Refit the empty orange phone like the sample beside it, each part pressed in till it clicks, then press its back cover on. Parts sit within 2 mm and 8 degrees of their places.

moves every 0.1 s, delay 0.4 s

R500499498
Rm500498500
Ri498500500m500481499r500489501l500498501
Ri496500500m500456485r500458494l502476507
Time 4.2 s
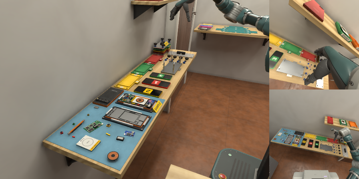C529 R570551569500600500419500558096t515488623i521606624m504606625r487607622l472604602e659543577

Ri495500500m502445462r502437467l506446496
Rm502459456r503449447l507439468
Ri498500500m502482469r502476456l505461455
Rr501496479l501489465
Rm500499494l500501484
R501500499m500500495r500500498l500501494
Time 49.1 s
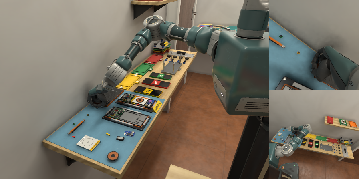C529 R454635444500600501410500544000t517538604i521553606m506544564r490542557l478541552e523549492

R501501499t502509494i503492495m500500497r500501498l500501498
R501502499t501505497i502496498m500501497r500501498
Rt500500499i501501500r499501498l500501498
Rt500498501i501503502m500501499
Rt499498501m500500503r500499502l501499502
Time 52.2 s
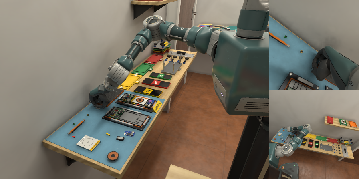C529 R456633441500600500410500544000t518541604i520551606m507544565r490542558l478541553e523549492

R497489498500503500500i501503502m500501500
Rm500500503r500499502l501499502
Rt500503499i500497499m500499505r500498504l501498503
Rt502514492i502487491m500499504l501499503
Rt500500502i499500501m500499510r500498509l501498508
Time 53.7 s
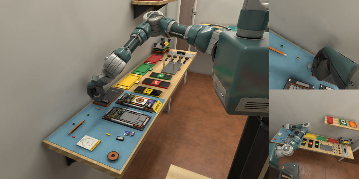C529 R454623440500600500415500552000t518541604i519551606m507543572r490540564l479539558e522544490

R501511501t499482504i498520503
R501514500m499500502r500500502l500500502
R501516500t500494501i499505501
R501517500t501499500i499500500
R501518500i500498500e498507499
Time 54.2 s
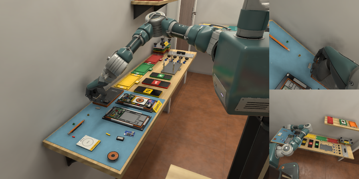C529 R454625441500600501406500534004t517533605i518562607m507543572r490540564l479539558e525545493

R501514499t500501500e498505499
R501508499e498503498
Rt500501500
Ri500499500
Rt500502499i500497499
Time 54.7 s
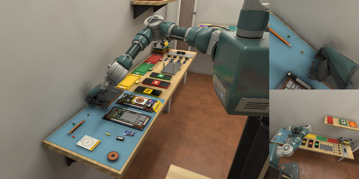C529 R454634441500600501406500534017t517524607i517570608m506543574r490540566l479539559e524549492

Rt500507498i501492497m500500497r500500497l500501498
R501500499t501510497i502490496l501500497
R501500499t500499501i499502501m500500501r500500501l500500501
R501501499r500500502l500500502
Rt500495501i499505502l500500502
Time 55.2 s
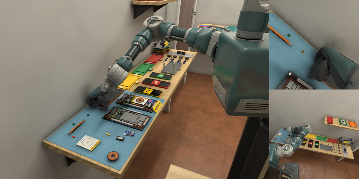C529 R454635441500600501406500534014t517526606i517567607m506543574r490540566l479539559e523550492

Rt500497501
R501501499
Ri499502501
Rt500501500i499499501
R501500500t500504500i500496501
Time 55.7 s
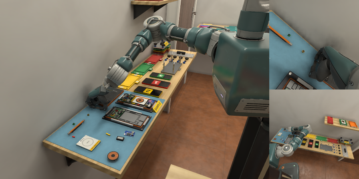C529 R454636441500600501406500534013t517527606i517567607m506543574r490540566l479539560e523550492

R501498501
R502498500t500504500i500495500
Ri501495500
R501498499t501500500i500499499
Rt500500499i500497498m500501499
Rt500502498i500496498m500500497r500500498l500500498
R501498499t500503498i501496498r500500497
R500495498t500505498i501494498m500500497l501500497
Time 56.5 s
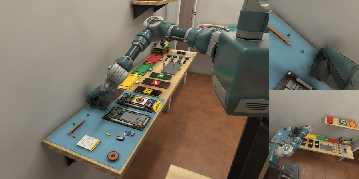C529 R455635442500600501406500534008t517530607i518564608m506543574r490540566l479539560e524550492

R501492497500499500500t500506498m500500497r500500497
R504493495500494500500t500506497i501493497m500500497r500500497l501501497
R508495493500487500500m500500497r500500497
R513496489500478500500m500500497r500500497l500500498
R518495486500471500500m500500497r500500497l500500498e516492514
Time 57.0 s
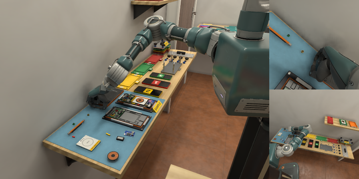C529 R454634442500600501406500534008t518530606i518563608m506543571r490540563l479539557e524550492

R520494484500468500500e516490513
R520493483500467500500m501501497r500501498l500501498e514489510
R520495483500467500500e513494509
R520494484500467500500e513497509
R520495484500467500500m500501499r499501499l500501499e511501508
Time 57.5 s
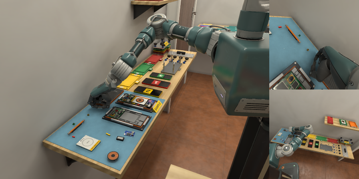C529 R458632438500600500401500512008t518530607i518563608m506543567r491540560l479540554e528547497

R520495484500467500500e508501506
R520496483500467500500e503500502
R520497483500468500500r500502499e499499499
R517501485500473500500
R513504489500479500500
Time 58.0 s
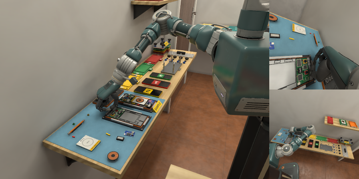C529 R469628429500600500414500449009t518530607i518563608m507545563r490541557l479541552e535545501

R508504494500488499500
R504501497500495499500
hold
hold
R501503498500501500500
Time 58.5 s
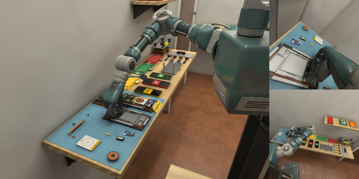C529 R478628422499600500449499414009t518530607i518563608m507545563r490543556l478542551e535545501

R502507497500502500500
R502508497
R501506498
hold
hold
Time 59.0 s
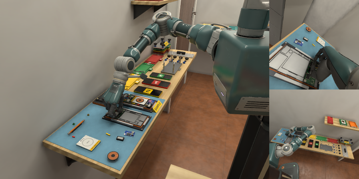C529 R478629421500600500452500412009t518530607i518563608m507545563r490543556l478542551e534546501

Rt500504498i501494498
R501501500t500501499i500498499
Rt500499500i500501500
R501499499t500498500
R502497499t500497500i500502500
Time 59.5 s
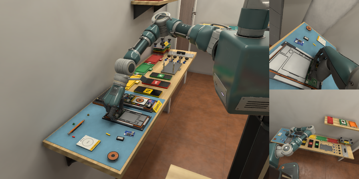C529 R479631421500600500451500413009t518530606i518563608m507545563r490543556l478542551e533547500

R502494499i500502500
Ri500502500m500499504r500499502l500499502
Rm500498507r500498506l500499503
Rm500498507r500499504l501497504
Ri500500499m499500506r500497504l501499505
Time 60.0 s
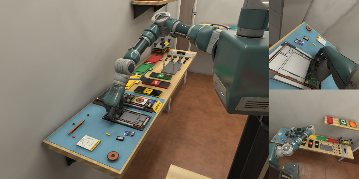C529 R479631421500600500451500413011t518529606i518564608m507545563r490543556l478542551e534546501

Rt499502500i500496499m499500505r500499506l501499506
R500499500t499505501i500495500l500500504
R500500501m500500502
Ri500495500
R501500501t501502500i501494500
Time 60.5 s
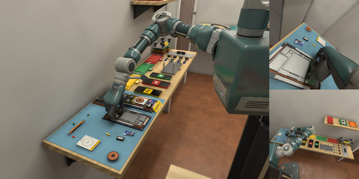C529 R479630421500600500451500413012t518528606i518566608m507543570r490541560l479539555e534546501

Ri501494500
R500500501t501502500i501494500
R500500501t500503500i501494500
R500500501t499504499i500495499
R501500501i500497499
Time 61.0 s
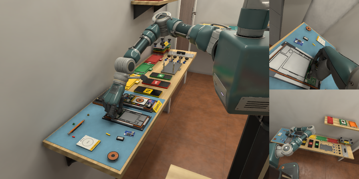C529 R479630422500600500451500413003t517533607i518559608m506543574r490540566l479539560e535546501

R500500501t500503500
R498502499t500503500
R497504497t500504500
R501504498t500505500e498499498
R505505501501500500500t500501500i500499500
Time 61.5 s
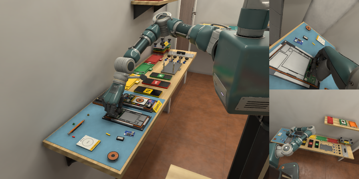C529 R478630423500600500451500413000t517537606i519551608m506543574r490540566l479539560e535547502

R504512501t501502498i501498499m500500498r500500498l500500498
R502520501m500500497r500500497l501500497
R502521501t501506496i501494498
Rt502516492i502487494m500500497r500500497l501501498
Rt504525485i504480488m500500497r500500497l500501498
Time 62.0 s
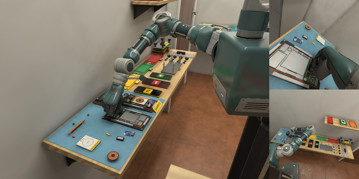C529 R477631423500600499451499413000t517540607i519552607m506543574r490540566l479539560e534546501

Rt504526484i504479487m500500497l500500498
R504517503m500500497r500500497l500500498
R503508503i505479485m500500497l500501498
R502499502m500500497r500501497l500501498
R502499501m500500497l500501498
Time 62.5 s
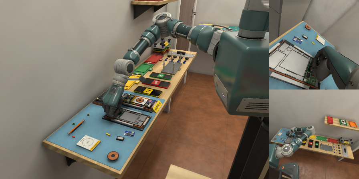C529 R477632422499600498451498413000t518539604i520550604m506543569r490540562l479540556e534548501

Rt504524482i505479482m500501498r500501498l500501498
Rm500501498
R502499499500500500500t504523482i505480483m500501499r499501499
R501499498t504522482i505481483r499501499
Rt504521483i505482484r499502499
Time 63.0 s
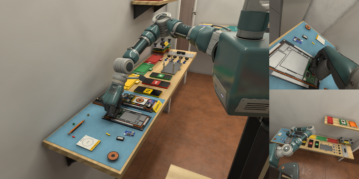C529 R477631423500600500451500413000t518541606i520550607m506543565r490541558l478541553e534547501

Rt504521482i505482483
Rt504521481
Rt504519483i505484484m500501498r500501498l500501499
R501499499t503516485i505486487
R502497499t502509491i503494493m500500502r500499501l501499501
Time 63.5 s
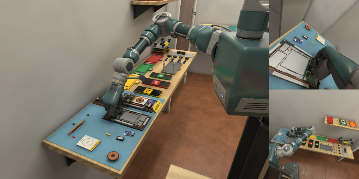C529 R477631423501600500451500413000t518541606i519550607m506545563r490543556l478542551e534547501

R503493499500499500500t500496498i500507500m500497506r501496505l502496504
R503488499500496501500t499489501i499514503m500498511r500497509l501498506
R502484498501494501500t499489502i499514504m500499506r500499506l500499505
R501479499t499493503m500500503r500500503l500500503
R500479499t500499502i500502501m500501503r500500502l500500502
R501486499i500499500r500500502l500500502
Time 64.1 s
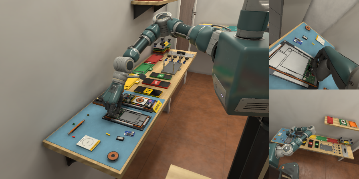C529 R478629423500600500452500412000t518539603i519553604m506543566r490541558l479540553e535547501

Rt501502500i500497500r500500502
Rm500500501r500500502l500500502
Rt500502500
Rt500502500i500498500
hold
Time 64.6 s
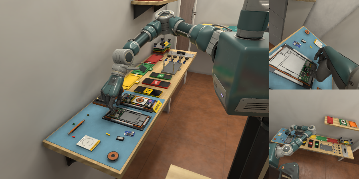C529 R478620423500600500456500410008t517531606i519564608m506544573r490540565l478539558e537544502

Rt500499500
R501505499t500502500i500495500
R500512499499499500500t500503500
R500519500i500495500
R501521500500500500500t500503500i500495499e495507497
R502516499i500495499
Rt500502500
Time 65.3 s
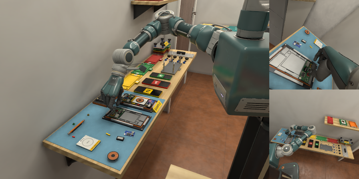C529 R478621423500600500456500410003t517533606i519560608m506544574r490540566l478539560e537545502

Rt500502500i500498500
Rt500504500
Rt500504500
R501501499t500502500i500500499
R502503499t501502498i501497498m500500499r500500498l501500499
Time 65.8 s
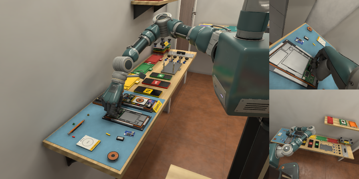C529 R478629423500600500456500410000t517538606i519552608m506543574r490540566l478539560e535547501

R500504498i501496498m500500497r500500497l501500498
R498505497r500500497l501500497
R500504498t500502499m500500497r500500497
R505504500t500502499i500498499m500500497r500501498l500500498
R505510501t501510495i501492495m500500498
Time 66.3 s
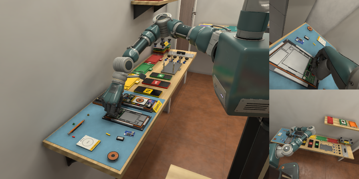C529 R478630423500600500456500410000t518540606i519552608m506544573r490540565l479539559e535548501

R502518501t503519488i504484488m500500498r500501498l500501498
R502520501t504525481i505478482m500500497r500500497l500501498
Rt504525483r500500497l500501498
Ri505479484m500500497r500501497l500501498
Rm500500497l500501498
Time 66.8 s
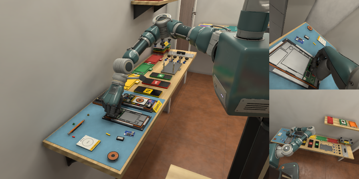C529 R477631423499600499456499410000t518540605i520550606m507544569r490541562l479540556e535549501

Rt504524483
R502508501t503520488i503483489m500500501r499500500
R501495500t501507496i501496497r500499502l501498503e500492499
R491488496503499501500t500495501i499508501m500500505r500499507l501498506
R478483490503498506500t500492502i499510502m500500506r500499506l500499504
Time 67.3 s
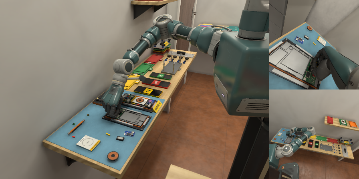C529 R477631422498600498456498410000t518540604i520550605m507544564r490542558l478541552e534550501

R462482484505496510500t500493502i498509502m500500506l500500502
R447483480506495513500m500500506r500500502l500500502
R438487478506494515500r500500502e466498468
R438493478506494515500e467503466
R448497482505495513500e473505469
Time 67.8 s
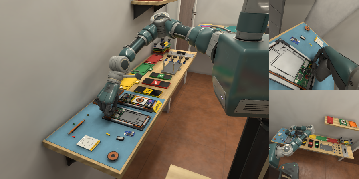C529 R471627421495600502458500409000t518536606i519558607m507543570r490540564l479540557e532547499

R461501486503496510500e481507476
R478500492502498507500e490506487
hold
R500500499
hold
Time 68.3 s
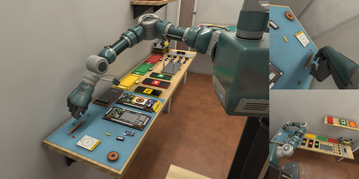C529 R442623412474596510467501406003t518534606i518561608m507543575r490540566l479540559e516546483

hold
R499504500500499500500
R497509502499498500500
R495516504
R493520505500499500500
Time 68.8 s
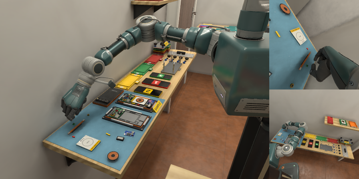C529 R436623410468594511468500405003t518534606i518561608m507543575r490540566l479540559e513548480

R495521503
R498520501
R501514499500500501500
R502508499e500504499
R501503499e500500499
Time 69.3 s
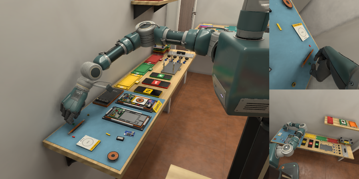C529 R433630412468594510471500404003t518534606i518561608m507543575r490540566l479540559e513554480

hold
Rt500499500
hold
Rt500501500i500499501
R501500500t500504501i500496501
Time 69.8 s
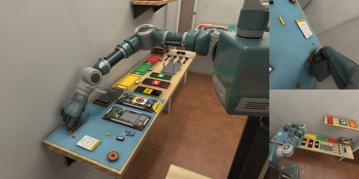C529 R433635412467594509471499404003t518534606i518561607m507543575r490540566l479540559e512557479

R501498500
R500498500t500503500i500495500
Rt500502500i501495500
Rt500499500i500497500
Rt500500499i500498499m500500499
Rt501503497i501497497m500500497r500500498l500500498
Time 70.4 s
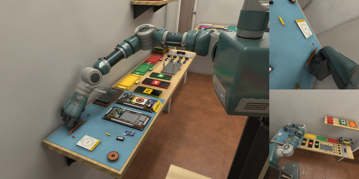C529 R433635413467594510471500404000t518537607i518557608m507543575r490540566l479540559e512557479

R501498499r500500497
R501494499t501506497i501495498m500500497l501500497
R501489499m500500497r500500497
R502490499m500500497r500500497l501501498
R502494499t500504498i500497498m500500497l500500498
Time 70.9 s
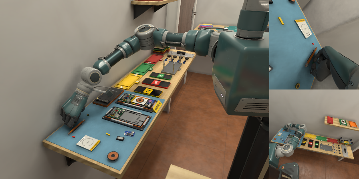C529 R433635413467594510471500404000t518536606i519555608m507544573r490540565l478540558e512557478

Rt500503498m500500497r500500497l500500498
Rm500500497r500501498l500501498
Rt501503499l500501499
R510497503500502500500
R522494508500504500500
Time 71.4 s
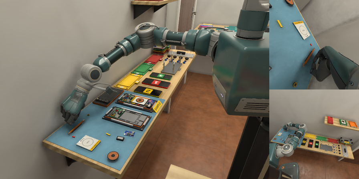C529 R433631413467594510471500404000t518536606i519555608m507544569r490540561l479540555e512555479

R538490514501506500500e518472522
R550490519501508500500t500504498m500500501
R557493522501509500500t500505497m500501500
R558499522500510499500i501496498m500501499r499501499l500500499
R549503518500509499500t501506497i501495498m500501498r499501498
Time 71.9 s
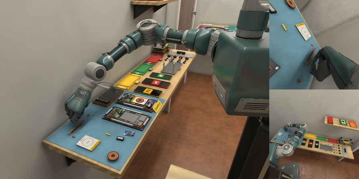C529 R438630415468594511467499406000t518536607i519555608m507544566r490541559l479541553e515552482

R536504513500506500500t501507497i501494497m500501498l500501498
R520504506501503500500m500500498r500501498
R508502502t501506497i501495497
Rt501505497
Rt501503498i501497498
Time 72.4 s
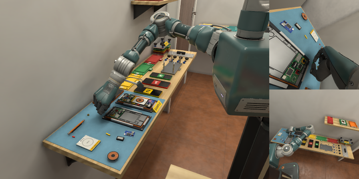C529 R465628426470594516453500412000t518536606i519555608m507545565r490542558l478541552e531546499

Rm500500502r500500501l501499501
R500502498r500499502l501499502
R500506496500501500500i500498499m500500503
R500507496
R500506498
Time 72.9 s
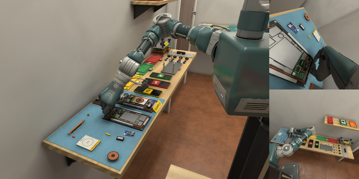C529 R469629427470594517452500412000t518536607i519555608m507545563r490543556l478542551e535548502

hold
hold
hold
Rt500502499i500498499r500500501
Rt500501500i500499500r500500501
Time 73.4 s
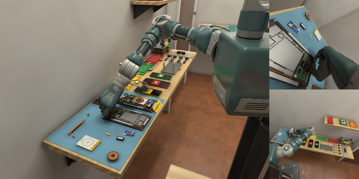C529 R468631426470594517451500413000t518536606i519555608m507545566r490542558l479541553e534550501

R501499499t500499500i500501500r500500499
R501498499t500498500i500502500r500500499
R501494499t500497500
R501491499t500499500i500503500m500499503r500500502l500500502
Rm500499505l500500503
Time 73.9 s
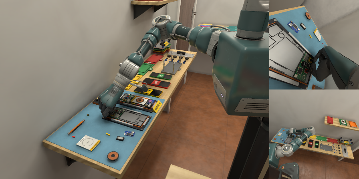C529 R468631426470594517451500413000t518536606i519555608m507545566r490542559l479541553e534550501

Rt499501500m499500506r500497504l500499503
Rm499500505r500498504l500500503
Rl500500502
R501499499500500499500t500503500i500497500r500501504l501499503
R501500500497500494500t500505500i500495500
